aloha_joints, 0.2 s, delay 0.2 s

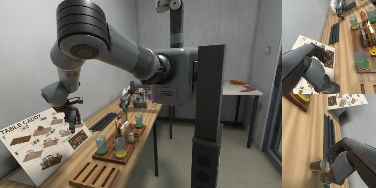R joints 26 42 -22 80 73 -58 -71, 647 -280 77, 33 -9 -94, 27 96 0, 48, tips 16 14 123, 26 79 124, 6 79 125, -13 40 67. L joints 49 117 -68 131 122 -30 -35, 439 349 230, 0 0 -100, -71 71 0, 72, tips 17 -2 123, 28 -90 125, 6 -91 124, -13 -40 66. Torso joints 739. Base. Camera -183 691 545, 53 -80 -27, -84 -53 -6
[0.849, 2.043, -1.183, 2.278, 2.121, -0.516, -0.606, 0.75, 0.017, -0.002, 0.123, 0.028, -0.090, 0.125, 0.006, -0.091, 0.124, -0.013, -0.040, 0.066, 0.454, 0.731, -0.392, 1.404, 1.274, -1.015, -1.236, 0.50, 0.016, 0.014, 0.123, 0.026, 0.079, 0.124, 0.006, 0.079, 0.125, -0.013, 0.040, 0.067, 0.739, 0.000, 0.000, 0.000]

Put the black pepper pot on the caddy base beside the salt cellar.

[0.849, 2.044, -1.183, 2.278, 2.122, -0.516, -0.607, 0.76, 0.017, -0.002, 0.123, 0.028, -0.091, 0.125, 0.006, -0.092, 0.124, -0.013, -0.040, 0.067, 0.455, 0.703, -0.405, 1.345, 1.275, -0.983, -1.283, 0.50, 0.016, 0.014, 0.123, 0.026, 0.079, 0.124, 0.006, 0.079, 0.125, -0.013, 0.040, 0.066, 0.739, 0.000, 0.000, 0.000]
